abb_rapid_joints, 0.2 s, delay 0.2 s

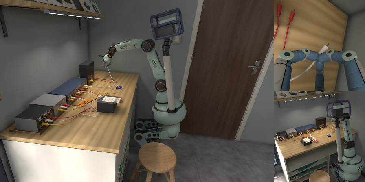R joints 16 7 87 -15 39 96, 599 -211 130, 48 -36 -80, -27 -93 26, 1, tips 0 -10 133, 4 2 130, -8 6 133. Torso joints 18. Base. Camera 155 1435 569, 4 -92 -39, -99 -7 7
MoveAbsJ [16.4,6.8,86.9,-14.7,39.4,95.5], vmax, fine, tool0;
g_MoveTo 0.9;
Set_thumb [0.0,-10.2,132.9];
Set_index [4.4,2.4,130.0];
Set_middle [-8.4,5.8,133.2];
Set_torso [17.9];
Set_base [0.0,0.0,0.0];

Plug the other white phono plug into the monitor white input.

MoveAbsJ [13.0,-5.9,94.7,-8.3,40.6,86.3], vmax, fine, tool0;
g_MoveTo 0.8;
Set_thumb [0.0,3.8,122.9];
Set_index [-9.8,-5.7,117.8];
Set_middle [9.6,-5.2,117.2];
